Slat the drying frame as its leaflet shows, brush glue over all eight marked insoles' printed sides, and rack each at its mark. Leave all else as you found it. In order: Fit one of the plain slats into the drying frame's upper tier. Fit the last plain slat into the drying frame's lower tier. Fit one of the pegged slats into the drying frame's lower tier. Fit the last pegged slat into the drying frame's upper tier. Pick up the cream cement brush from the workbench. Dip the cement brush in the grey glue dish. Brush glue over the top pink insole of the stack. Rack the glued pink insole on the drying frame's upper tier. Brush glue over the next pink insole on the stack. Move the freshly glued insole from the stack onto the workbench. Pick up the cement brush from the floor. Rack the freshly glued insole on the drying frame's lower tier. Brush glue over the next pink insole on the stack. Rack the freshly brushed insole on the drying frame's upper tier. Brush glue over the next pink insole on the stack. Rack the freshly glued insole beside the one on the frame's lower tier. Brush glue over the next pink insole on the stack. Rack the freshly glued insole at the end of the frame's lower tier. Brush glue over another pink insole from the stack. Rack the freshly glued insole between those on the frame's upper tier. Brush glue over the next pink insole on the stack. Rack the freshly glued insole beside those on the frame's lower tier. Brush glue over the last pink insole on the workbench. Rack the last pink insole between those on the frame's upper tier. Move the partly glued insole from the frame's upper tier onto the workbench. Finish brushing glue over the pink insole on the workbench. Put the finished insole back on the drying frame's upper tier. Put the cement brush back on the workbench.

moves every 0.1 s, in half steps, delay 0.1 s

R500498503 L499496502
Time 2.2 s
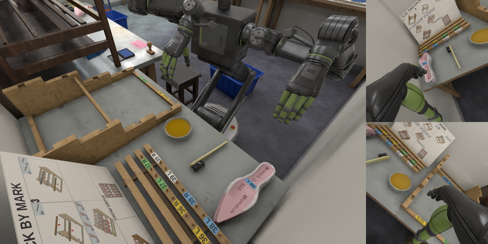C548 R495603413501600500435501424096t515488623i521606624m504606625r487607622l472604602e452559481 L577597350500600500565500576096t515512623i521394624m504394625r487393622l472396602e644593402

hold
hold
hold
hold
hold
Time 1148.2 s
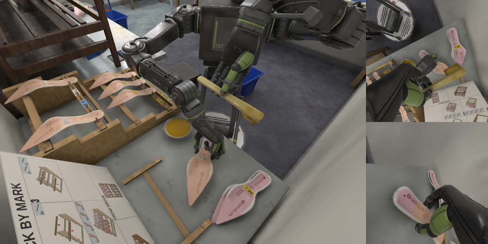C548 R516637334486591462596503471043t517511625i521569625m505569624r490540566l479539560e453586416 L523568336440549437475414456004t515459623i522442626m504439625r486441622l472435610e609550374

R490532505 L513524540514532512500
R500522503 L513526540515532513500
R502512501 L513530540515532513500
L513534540514534512500
L513536540514534512500
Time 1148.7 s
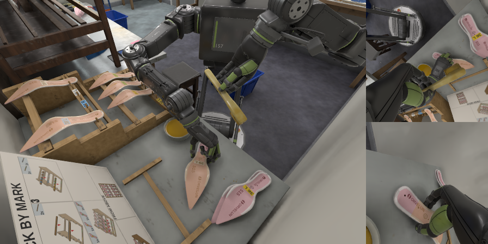C548 R514642334486591461597504474043t517511625i521569625m505569624r490540566l479539560e453590416 L525577348419548465471416453004t515459623i522442626m504439625r486441622l472435610e620562371

L511540539514532515500
L513548540512532516500
L513554543511532515500
L513558543510532516500
L513566540510532516500
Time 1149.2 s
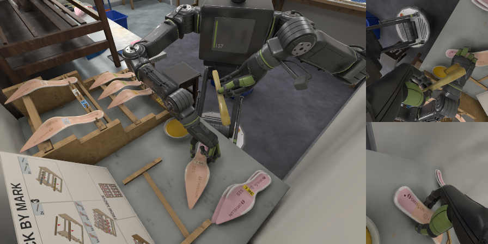C548 R514642334486591462596504474043t517511625i521569625m505569624r490540566l479539560e453590416 L528591360407537497469417453004t515459623i522442626m504439625r486441622l472435610e629579372

L514572542508532518500
L514576542508532518500
L514580539507532517500
L509582535507528517500
L501570517504518511500
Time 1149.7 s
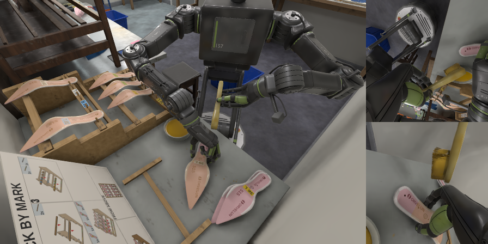C548 R514642334486591462596504474043t517511625i521569625m505569624r490540566l479539560e453590416 L531612372406521527469416456004t515459623i522442626m504439625r486441622l472435610e635597377

L494552498
L495528493500502500500
L498508499
hold
hold
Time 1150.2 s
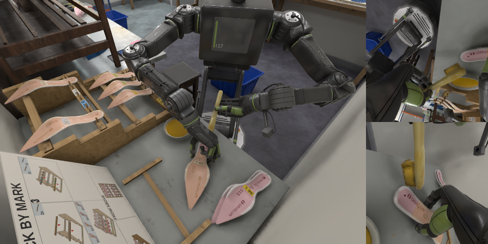C548 R514642334486591462596504474043t517511625i521569625m505569624r490540566l479539560e453590416 L530619371407519530469415457004t515459623i522442626m504439625r486441622l472435610e634601378

L500498500
hold
hold
L500498503
hold
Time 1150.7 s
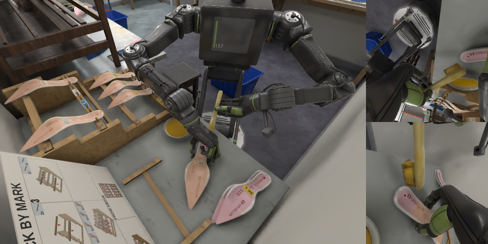C548 R514642334486591462596504474043t517511625i521569625m505569624r490540566l479539560e453590416 L530619371407519530469415457004t515459623i522442626m504439625r486441622l472435610e634601378

hold
hold
L495504485
L491512465500500497500
L485518447498502496500
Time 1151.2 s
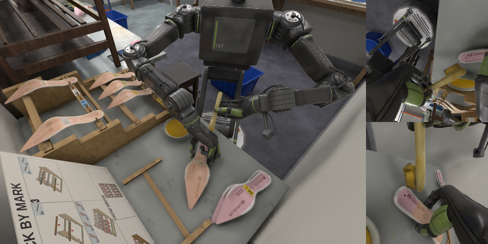C548 R514642334486591462596504474043t517511625i521569625m505569624r490540566l479539560e453590416 L529621367407520530468416457004t515459623i522442626m504439625r486441622l472435610e632601377

R500500503 L480518438
L481512446
L486508464
L497514492
L505522518
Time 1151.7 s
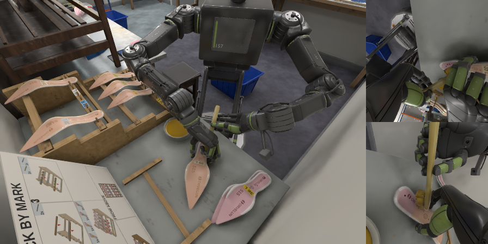C548 R514643334486591462596504474043t517511625i521569625m505569624r490540566l479539560e453590416 L526626356407521531466416458004t515459623i522442626m504439625r486440622l472435610e623601375

L514518539
L519510554e539506513
L520502560
L518498553501500498500
L505496518
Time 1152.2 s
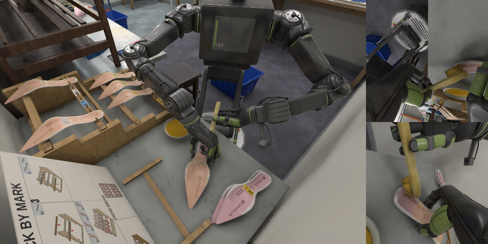C548 R514643334486591462596504474043t517511625i521569625m505570624r490540566l479539560e453589417 L530628368407521531467416458003t514459623i522443626m504439625r486439623l472435610e633603379

R500498500 L491492476
L477482438
L473476421
L484492454
L500514503
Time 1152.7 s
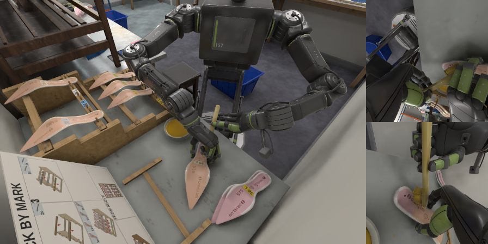C548 R514643334486591462596504474043t517511625i521569625m505569624r490540566l479539560e453589416 L526626356408522531466416457004t515459623i522442626m504439625r486440622l472435610e623600375

L513518540
L519510557
L521502561
L516498551
L504496517
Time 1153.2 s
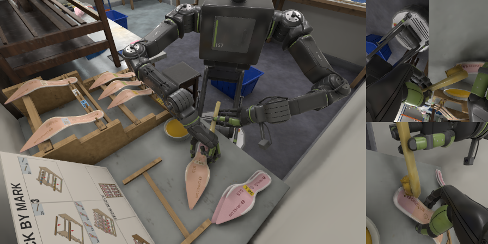C548 R515643334486591462596504474043t516511625i521569625m505570624r490540566l479539560e453589416 L530628368407522531467416458003t514459623i522443626m504439625r486438623l472435610e633603379

L493492478
L479482436
L472476420
L483492456
L500512500
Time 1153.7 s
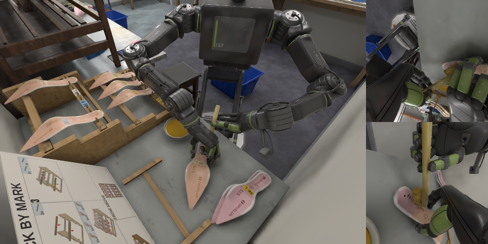C548 R514643334486591462596504474043t516511625i521569625m505569624r490540566l479539560e453589416 L526626356408522531466416457004t515459623i522442626m504439625r486440622l472435610e623600375

L507514514
L503506508
hold
hold
hold
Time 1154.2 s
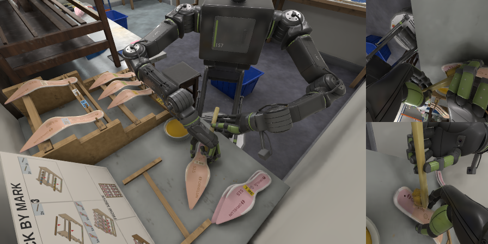C548 R514643334486591462596504474043t516511625i521569625m505570624r490540566l479539560e453589416 L526628357407522531466416458003t514459623i522443626m504439625r486438623l472435610e624601376

L509502526
L518504553
R500498503 L521502561
L518498553
L505494518
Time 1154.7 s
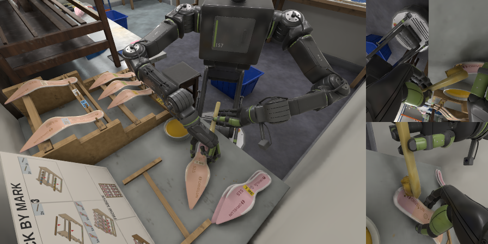C548 R515643334486591462596504474043t516511625i521569625m505570624r490540566l479539560e453589416 L530628368407522531467416458003t514459623i522443626m504439625r486438623l472435610e633603379

L491492476
L477482438
L472476420
L483492456
L499514504
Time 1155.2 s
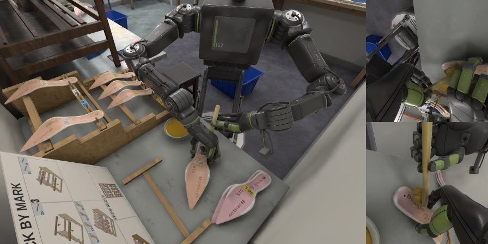C548 R514643334486591462596504474043t516511625i521569625m505570624r490540566l479539560e453589416 L526626356408522531466416457004t515459623i522442626m504439625r486440622l472435610e623600375

L515518540
L521510555
L520502560
L516500551
L505496518
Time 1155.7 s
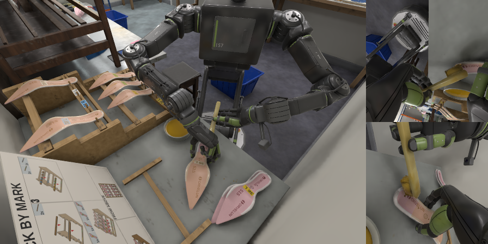C548 R514643334486591462596504474043t516511625i521569625m505570624r490540566l479539560e453589416 L530628368407522531466416458003t514459623i522443626m504439625r486439623l472435610e633603379

L493492478
L477482438
L472476420
L483492456
L500514506
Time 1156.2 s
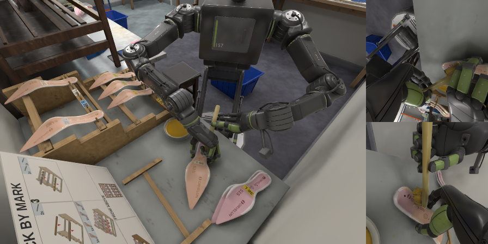C548 R514643334486591462597504474043t516511625i521569625m505570624r490540566l479539560e453589416 L526626356408522531466416457004t515459623i522442626m504439625r486440622l472435610e623600375

L515518540
L521510555
L520502560
L518498555
L511492533
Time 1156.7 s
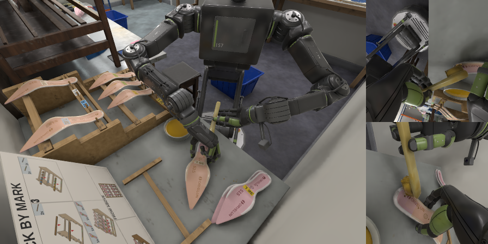C548 R514643334486591462596504474043t516511625i521569625m505570624r490540566l479539560e453589416 L530628369407522531467416458003t514459623i522443626m504439625r486439623l472435610e633604379

L502488513
L487476499
L477466496
L481474497
hold
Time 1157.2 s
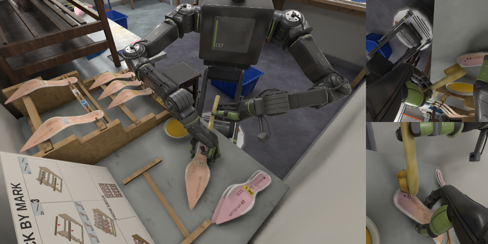C548 R514643334486591462596504474043t516511625i521569625m505570624r490540566l479539560e453589416 L527623369407522531466416457004t515459623i522442626m504439625r486440622l472435610e630601377

hold
hold
hold
hold
hold
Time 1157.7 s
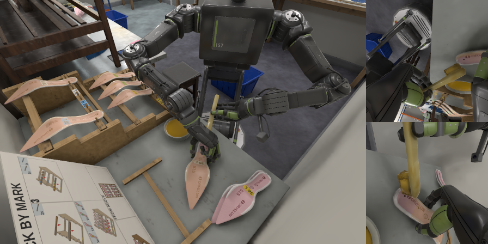C548 R514643334486591462596504474043t516511625i521569625m505570624r490540566l479539560e453589416 L527623369407521531466416457004t515459623i522442626m504439625r486440622l472435610e630601377

hold
hold
hold
hold
hold
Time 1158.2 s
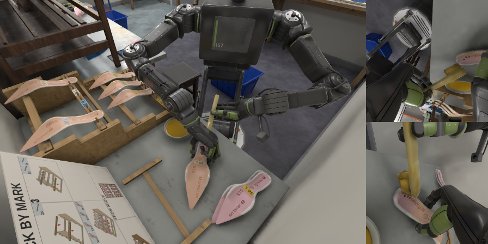C548 R514643334486591462596504474043t516511625i521569625m505570624r490540566l479539560e453589416 L527623369407521531466416457004t515459623i522442626m504439625r486440622l472435610e630601377

hold
hold
hold
hold
hold
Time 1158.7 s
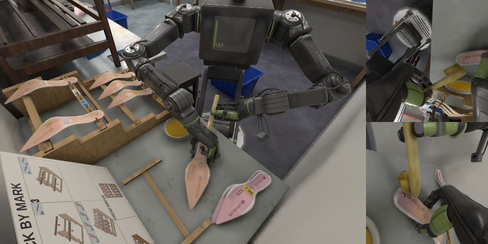C548 R514643334486591462596504474043t516511625i521569625m505570624r490540566l479539560e453589416 L527623369407521531466416457004t515459623i522442626m504439625r486440622l472435610e630601377

hold
hold
hold
hold
hold
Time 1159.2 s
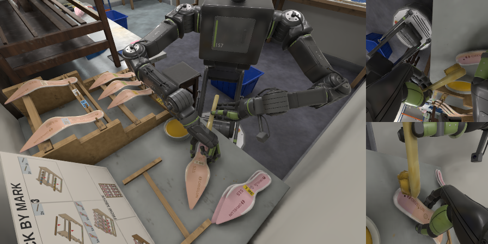C548 R514643334486591462596504474043t516511625i521569625m505570624r490540566l479539560e453589416 L527623369407521531466416457004t515459623i522442626m504439625r486440622l472435610e630601377

hold
hold
hold
hold
hold
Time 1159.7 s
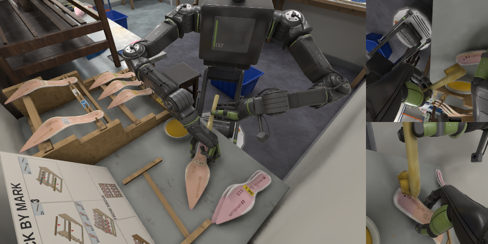C548 R514643334486591462596504474043t516511625i521569625m505570624r490540566l479539560e453589416 L527623369407521531466416457004t515459623i522442626m504439625r486440622l472435610e630601377

hold
hold
hold
hold
hold
